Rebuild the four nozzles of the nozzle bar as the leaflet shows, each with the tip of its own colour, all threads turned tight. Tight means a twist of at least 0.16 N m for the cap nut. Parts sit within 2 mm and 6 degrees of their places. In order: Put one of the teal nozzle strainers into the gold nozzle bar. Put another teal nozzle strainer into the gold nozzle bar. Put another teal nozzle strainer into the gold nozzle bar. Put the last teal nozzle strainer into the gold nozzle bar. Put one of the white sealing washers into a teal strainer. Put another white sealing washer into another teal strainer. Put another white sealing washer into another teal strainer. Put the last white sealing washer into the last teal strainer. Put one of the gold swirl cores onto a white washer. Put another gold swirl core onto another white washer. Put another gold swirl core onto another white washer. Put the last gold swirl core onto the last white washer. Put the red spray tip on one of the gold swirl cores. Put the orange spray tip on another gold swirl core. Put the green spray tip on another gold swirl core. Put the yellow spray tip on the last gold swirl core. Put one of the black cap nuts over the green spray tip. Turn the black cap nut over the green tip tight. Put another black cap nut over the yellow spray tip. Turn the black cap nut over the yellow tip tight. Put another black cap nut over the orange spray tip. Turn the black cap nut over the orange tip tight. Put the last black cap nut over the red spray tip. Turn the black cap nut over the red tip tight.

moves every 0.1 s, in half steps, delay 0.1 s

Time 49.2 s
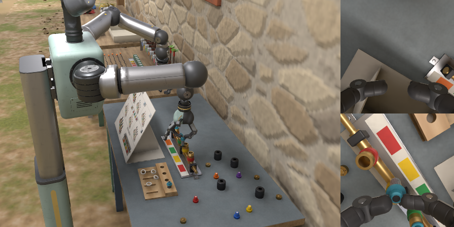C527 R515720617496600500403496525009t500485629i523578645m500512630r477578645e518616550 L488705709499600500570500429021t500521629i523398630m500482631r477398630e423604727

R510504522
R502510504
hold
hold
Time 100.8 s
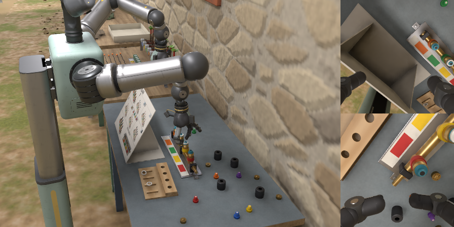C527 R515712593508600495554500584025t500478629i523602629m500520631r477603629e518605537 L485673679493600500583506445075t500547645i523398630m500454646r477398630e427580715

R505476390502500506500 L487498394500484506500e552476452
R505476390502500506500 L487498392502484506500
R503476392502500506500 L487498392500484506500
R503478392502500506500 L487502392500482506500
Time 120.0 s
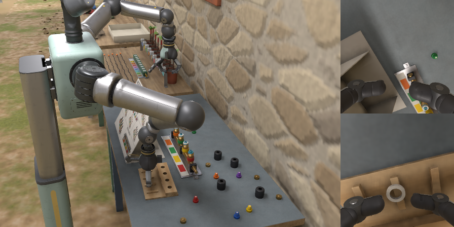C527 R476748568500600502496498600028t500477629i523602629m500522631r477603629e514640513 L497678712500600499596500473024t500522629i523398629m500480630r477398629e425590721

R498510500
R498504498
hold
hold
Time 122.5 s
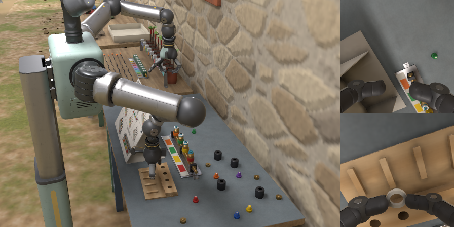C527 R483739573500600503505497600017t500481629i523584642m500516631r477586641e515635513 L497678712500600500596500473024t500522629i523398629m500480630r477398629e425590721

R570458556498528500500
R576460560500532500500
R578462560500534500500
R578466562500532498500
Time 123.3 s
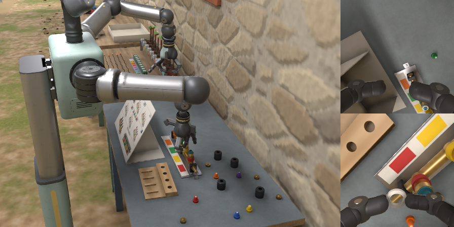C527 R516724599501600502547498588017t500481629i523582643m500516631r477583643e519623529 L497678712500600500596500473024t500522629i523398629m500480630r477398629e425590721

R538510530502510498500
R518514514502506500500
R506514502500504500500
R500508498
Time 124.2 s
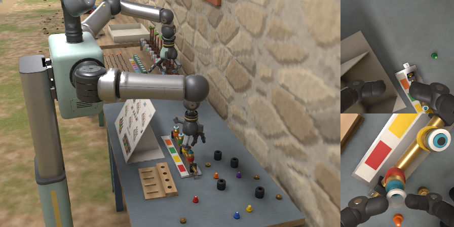C527 R523727605501600502554498584017t500481629i523582643m500516631r477583643e520625537 L497678712500600499596500473024t500522629i523398629m500480630r477398629e425589721

R498520494502500500500
R498518496
R498512498
R498508500
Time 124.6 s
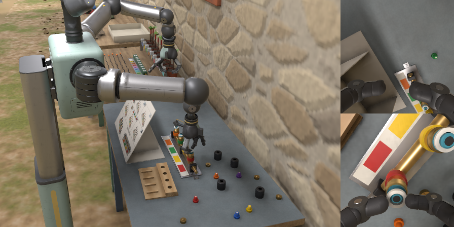C527 R523731604501600503554497584017t500481629i523582643m500516631r477583643e519627536 L497678712500600500596500473024t500522629i523398629m500480630r477398629e425589721

hold
hold
hold
hold
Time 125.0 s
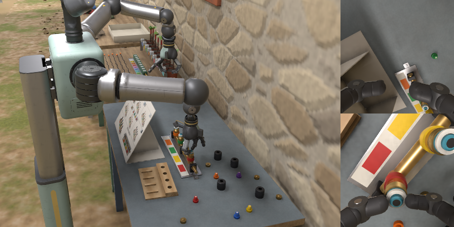C527 R523732604501600503554497584017t500481629i523582643m500516630r477583643e519628536 L497678712500600499596500473024t500522629i523398629m500480630r477398629e425589721

hold
R498500496
hold
hold
R500500496
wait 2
R498500498m500496499r500499500
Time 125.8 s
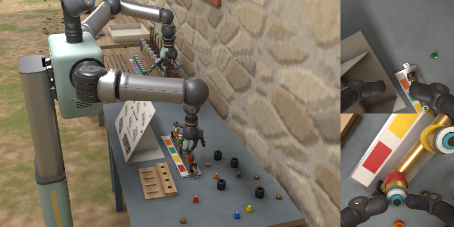C527 R523732604501600503554497584017t500481629i523582643m500516630r477583643e519628536 L497678712500600499596500473024t500522629i523398629m500480630r477398629e425589721

Rt500501499m500498499
Rt500499500m500501500r500501500
Rr500501500
Rt500499500
Rt500498500m500502500
Rt500497500m500503500
Ri500505497m500503500r500504497
Ri500512493r500511493
Ri500513492r500513491
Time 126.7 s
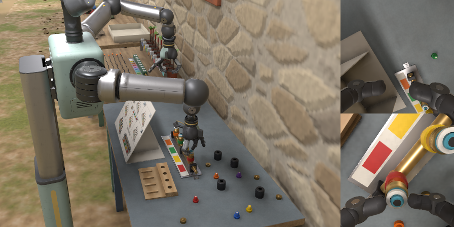C527 R523732604501600503554497584023t500478628i523584642m500519630r477585642e519628536 L497678712500600500596500473024t500522629i523398629m500480630r477398629e425589721

Ri500512492r500514490
R498490498t500497500i500510493m500504500
R498480496t500496500i500508494m500505500r500506495
R498474488m500504500r500504497
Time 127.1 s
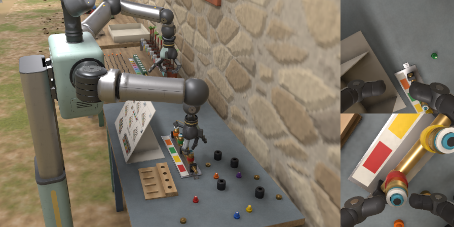C527 R523731604501600503554497584027t500477628i523599632m500521631r477599632e519628536 L497678712500600499596500473024t500522629i523398629m500480630r477398629e425589721

R496472474500502500500i500502498
R494480450500504500500
R490494424500506500500t500499501i500501499e494492432
R487508406500508500500i500503497e488498416
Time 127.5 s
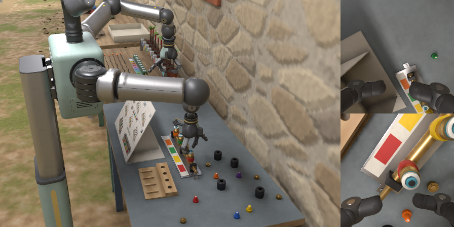C527 R522727596501600503556497583032t500474628i523600631m500524631r477603629e519625529 L497678713500600499596500473024t500522629i523398629m500480630r477398629e425589721

R487514396500510500500e483500408
R485522390500512500500i500503497
R487522392500514500500
R487522394500514500500
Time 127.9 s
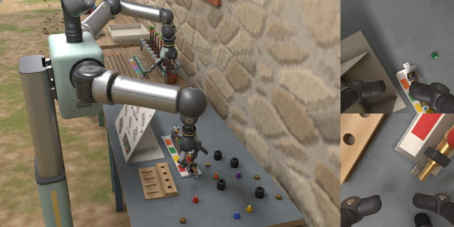C527 R519730574502600503562496578033t500474629i523601631m500524631r477602629e515625509 L497678712500600500596500473024t500522629i523398629m500480630r477398629e425589721

R485524394500514500500
R485524396498514500500
R487524394498514500500e448502422
R487522396500514500500e442496424
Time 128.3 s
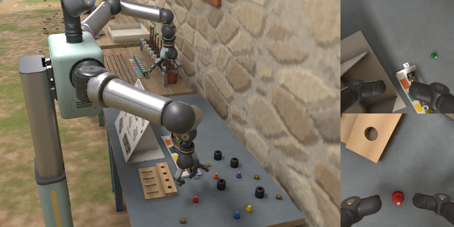C527 R516736551502600502570497571033t500474629i523601631m500524631r477602629e505627488 L497678712500600500596500473024t500522629i523398629m500480630r477398629e425589721

R487522398500512500500
R485526398500512500500
R487528400500510500500
R488528416500508500500
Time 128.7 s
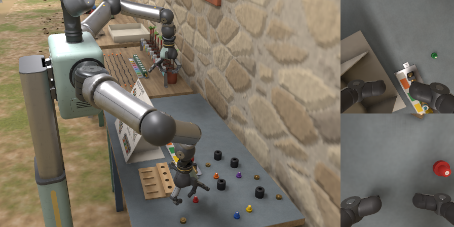C527 R514741528502600502577497564033t500474629i523601631m500524631r477602629e491627471 L497678712500600500596500473024t500522629i523398629m500480630r477398629e425589721

R492526436500506500500
R494520462
R496514482500502498500
R496508494
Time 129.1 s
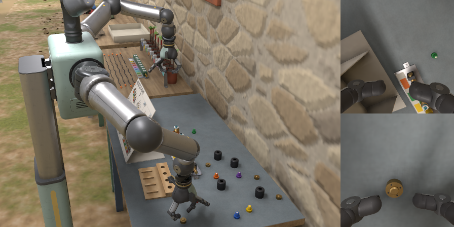C527 R512747515502600502579497561033t500474629i523601631m500524631r477602629e481628464 L497677712500600500596500473024t500522629i523398629m500480630r477398629e425589721

hold
hold
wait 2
R500498502
R498498504
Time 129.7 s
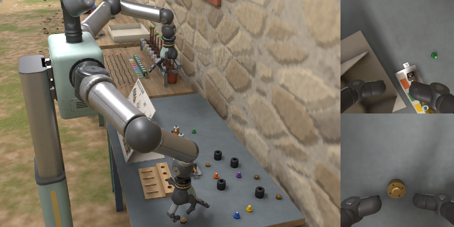C527 R512748515503600502579496561033t500474629i523601631m500524631r477602629e481628464 L497678712500600500596500473024t500522629i523398629m500480630r477398629e425589721

hold
hold
R498508500
R498516498498500502500
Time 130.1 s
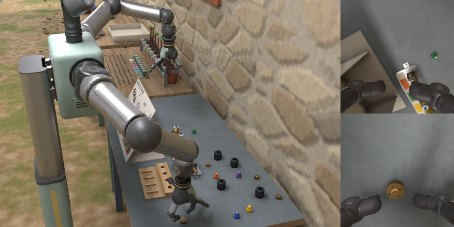C527 R512748515503600502579496561033t500474629i523601631m500524631r477602629e481628464 L497678712500600500596500473024t500522629i523398629m500480630r477398629e425589721

R498522498
R498524500500500500500
R498518500
R498510500
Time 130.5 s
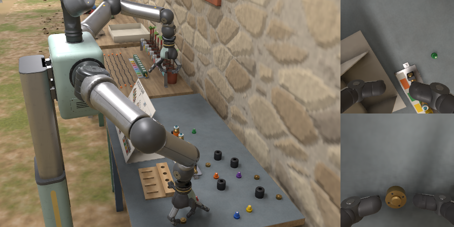C527 R512753515502600501579498561033t500474629i523601631m500524631r477602629e484630466 L497678712500600500596500473024t500522629i523398629m500480630r477398629e425589721

hold
hold
Rt500502500i500502498m500498500
Rt500505500m500495500
hold
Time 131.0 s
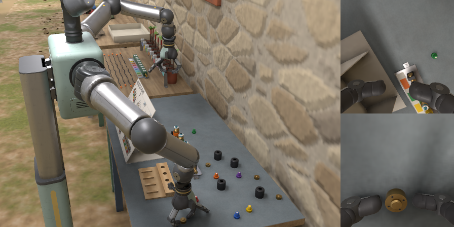C527 R512754515502600501579497561032t500474629i523600631m500524631r477602629e484630466 L497678712500600500596500473024t500522629i523398629m500480630r477398629e425589721

Rt500504500m500495500
Rt500503500m500495500
Rt500503500m500495500
Rm500495500
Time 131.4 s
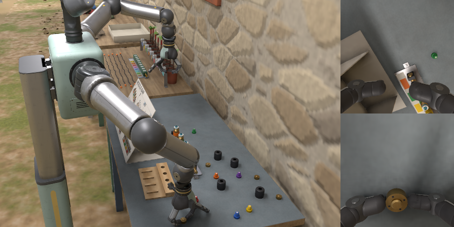C527 R512754515502600501579497561022t500479629i523600632m500518631r477602629e484630466 L497678712500600500596500473024t500522629i523398629m500480630r477398629e425589721

Rt500499499m500498499
Rt500501498i500501499m500496497r500497502
Rt500503497i500497502m500493496r500494505
Rt500505497i500494505m500493496r500494505
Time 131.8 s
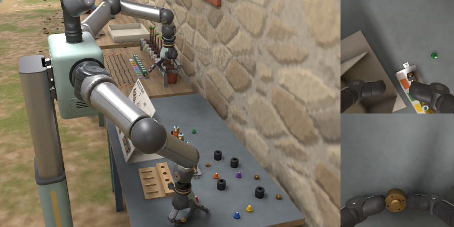C527 R512754515502600501579497561020t500478629i523599632m500516630r477601631e484630466 L497678712500600500596500473024t500522629i523398629m500480630r477398629e425589721

Rt500506498i500494505m500492497r500494505
Ri500495503r500494505
Ri500495503r500493505
Rr500493504
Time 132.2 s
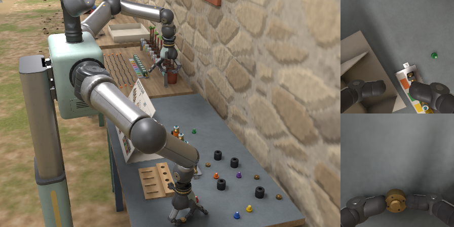C527 R512754515503600502579497561019t500480628i523593637m500516630r477594636e484630466 L497678712500600500596500473024t500522629i523398629m500480630r477398629e425589721

Ri500493504r500493504
R498490498i500493504r500493504
R496480498
R498468502i500493504r500493504
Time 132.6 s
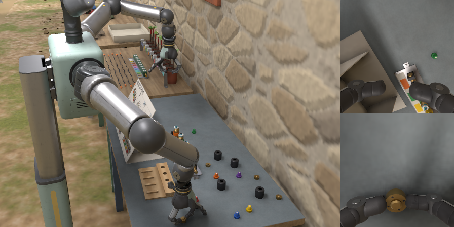C527 R512752515503600502579497561019t500480629i523587640m500516630r477588640e483630466 L497678712500600500596500473024t500522629i523398629m500480630r477398629e425589721

R500460506i500493504r500493504
R502462524
R504468544i500495502r500495502e530492520
R508470568
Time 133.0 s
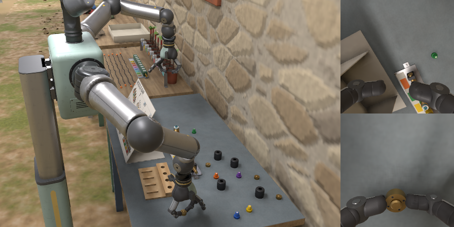C527 R513745518502600502579497561019t500480629i523580644m500516630r477581644e482628465 L497677712500600500596500473024t500522629i523398629m500480630r477398629e425589721

R510470584
R507472596
R509472600
R509474600e570496582
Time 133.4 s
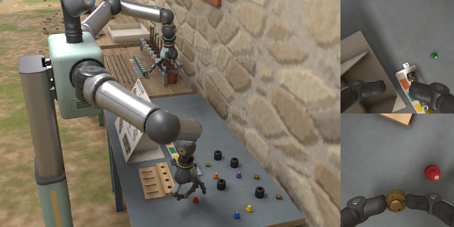C527 R515739538502600502579497561019t500480629i523578645m500516630r477578645e494628474 L497678712500600500596500473024t500522629i523398629m500480630r477398629e425589721

R509474600
R509474600
R509476600
R509476598
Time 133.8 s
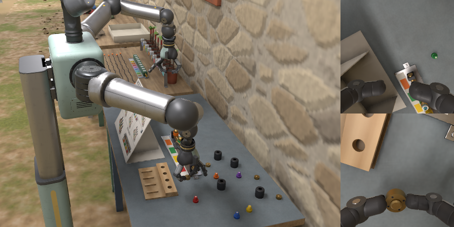C527 R518733560502600502579497561019t500480629i523578645m500516630r477578645e507627492 L497678712500600500596500473024t500522629i523398629m500480630r477398629e425589721

R509476598e539492596
R509476600e535486604
R509476600e527492602
R509478598
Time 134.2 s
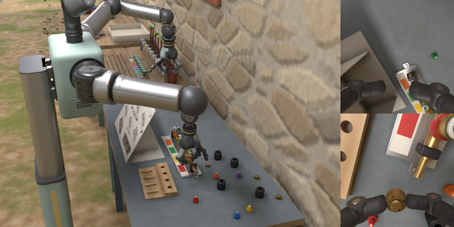C527 R521729582502600502579498561019t500480629i523578645m500516630r477578645e516625512 L497678712500600500596500473024t500522629i523398629m500480630r477398629e425589721

R507482592
R508488574500500498500
R506494554
R502500532
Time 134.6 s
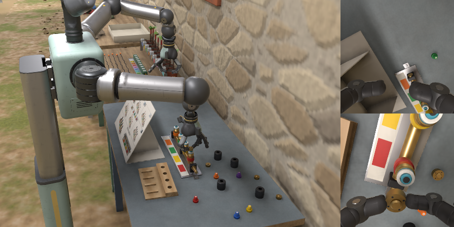C527 R523726601502600501579497561019t500480629i523578645m500516630r477578645e519625531 L497678712500600500596500473024t500522629i523398629m500480630r477398629e425589721

R500504514
hold
R500500498
hold
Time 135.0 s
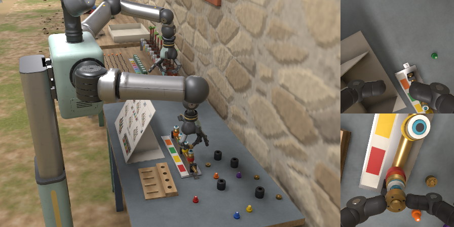C527 R523726604502600501579497561019t500480629i523578645m500516630r477578645e519626536 L497678712500600500596500473024t500522629i523398629m500480630r477398629e425589721

hold
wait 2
R498498496
hold
hold
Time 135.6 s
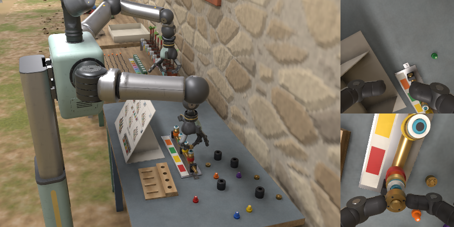C527 R523726604502600502579497561019t500480629i523578645m500516630r477578645e519626536 L497678712500600499596500473024t500522629i523398629m500480630r477398629e425589721

hold
R500506498
R500514498
R498518498
R498516498
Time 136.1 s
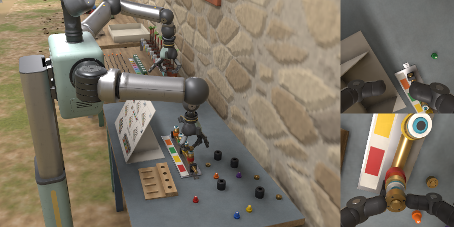C527 R524728604502600502579497561019t500480629i523578645m500516630r477578645e519627536 L497678712500600499596500473024t500522629i523398629m500480630r477398629e425589721

R498512498
R498506498
Rm500491496
hold
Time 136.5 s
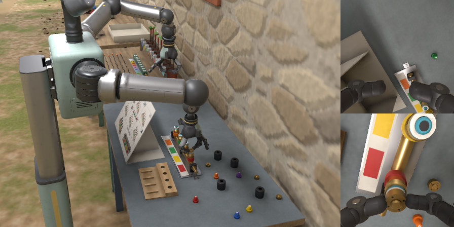C527 R523731604502600502579497561019t500480629i523578645m500516630r477578645e519629536 L497678712500600500596500473024t500522629i523398629m500480630r477398629e425589721

hold
Rt500502499m500496498
Rt500501500m500500501
Rt500499500m500501500
hold
Rt500498500m500501500
Rm500501500
Rt500495500i500502499m500505499r500502499
R498500498i500512494m500506500r500512494
Rt500497500i500517491m500505500r500517491
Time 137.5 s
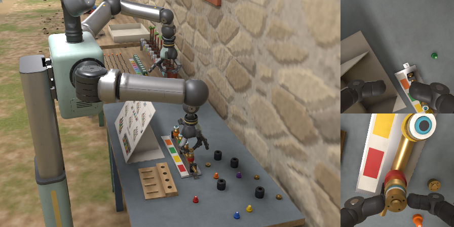C527 R523731604502600502579497561024t500477629i523578645m500519631r477578645e519629536 L497678712500600499596500473024t500522629i523398629m500480630r477398629e425589721

Rt500499500i500516490m500502500r500514492
Rt500501500i500512491r500513491
Ri500505495
R498492496r500507494
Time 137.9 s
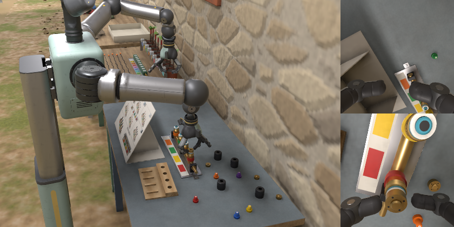C527 R523731604502600502579497561031t500474629i523595636m500523630r477595636e519629536 L497678712500600499596500473024t500522629i523398629m500480630r477398629e425589721

R498482496i500505496r500504496
R500474492e502480498
R502470486r500504496
R510466466i500504497r500502498
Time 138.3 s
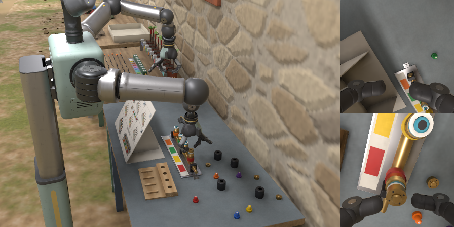C527 R523728604502600502579497561030t500475629i523596635m500523630r477599632e519626536 L497678712500600499596500473024t500522629i523398629m500480630r477398629e425589721

R518468442i500504496
R522474432i500504496
R520482436
R514490452r500505496
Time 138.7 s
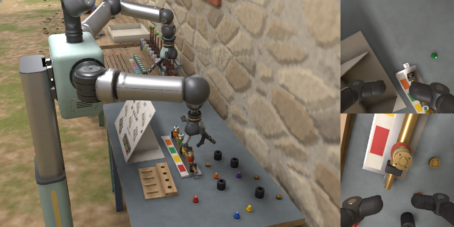C527 R527722593503600502579497561030t500475629i523600631m500523630r477598634e519622525 L497678712500600499596500473024t500522629i523398629m500480630r477398629e425589721

R510498472
R504502488
hold
Rr500502498
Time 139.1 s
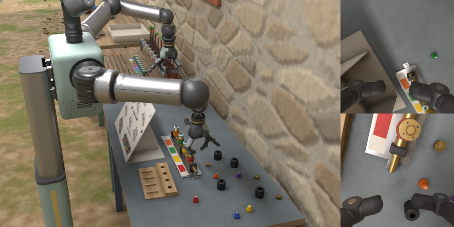C527 R530721586502600502579497561030t500475629i523602629m500523630r477601631e518622518 L497678712500600500596500473024t500522629i523398629m500480630r477398629e425589721

hold
hold
Rr500502498 B503500502
Rr500503497 B511499507
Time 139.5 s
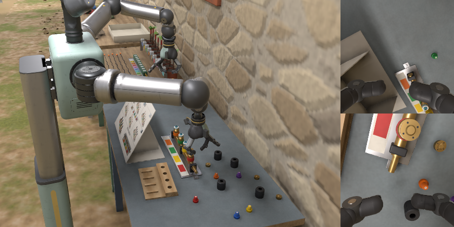C527 R530721586503600502579497561030t500475629i523602629m500523630r477600631e518622518 L497678712500600500596500473024t500522629i523398629m500480630r477398629e425589721

B523498513
B533497519
B540497523
B541497524
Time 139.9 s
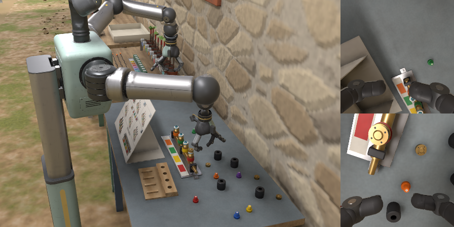C527 R540721595503600502576497564030t500475629i523602629m500523630r477601631e529622525 L502677719500600500597500478024t500522629i523398629m500480630r477398629e429589724

B540497523
B533497520
R490494495500500498500 B523498515
L491494493500500498500 B510500507
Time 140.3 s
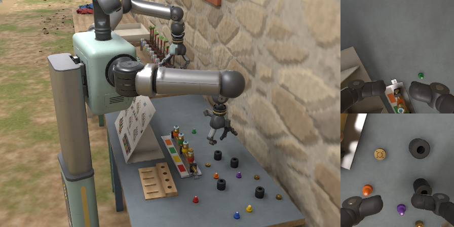C527 R556721610502600502572497569030t500475629i523602629m500523630r477601631e549622539 L509678731499600499599500484024t500522629i523398629m500480630r477398629e435589731

hold
L493494495
hold
hold
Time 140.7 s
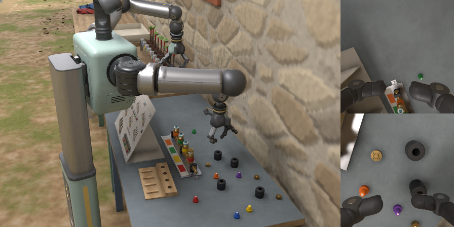C527 R555721611503600502572497570030t500475629i523602629m500523630r477601631e552622542 L508677732501600499599499485024t500522629i523398629m500480630r477398629e435589733

hold
hold
hold
hold
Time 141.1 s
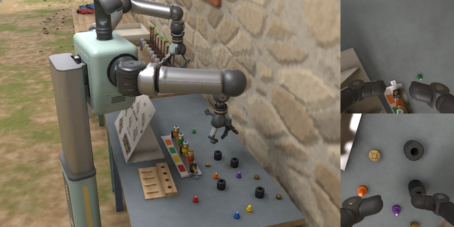C527 R556721611502600502572497570030t500475629i523602629m500523630r477601631e552622542 L509678732500600499599500485024t500522629i523398629m500480630r477398629e436589732

hold
R505494495500498500500t500499500m500501500
R516494488500494500500m500502500
R531502476500488500500
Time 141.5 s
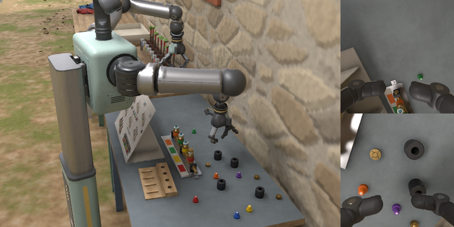C527 R557720610503600502571497571030t500475629i523602629m500523630r477601631e552622542 L508677732500600499599500485024t500522629i523398629m500480630r477398629e436589732

R547512465500482500500t500499500
R555520461500476500500
R560524457500470500500
R558526457500466500500
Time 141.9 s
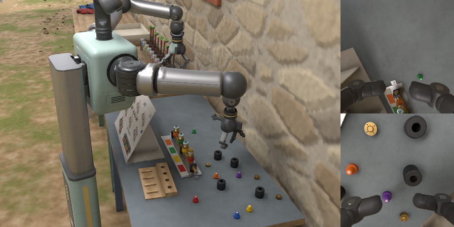C527 R568724603502600502559497581033t500474629i523602629m500525631r477601631e551622537 L509678732500600499599500485024t500522629i523398629m500480630r477398629e436589732

R556526459500466500500e501502494
R553528462502466500500e500500498
R555528464502466500500e500508502
R553530464500466500500e499512508
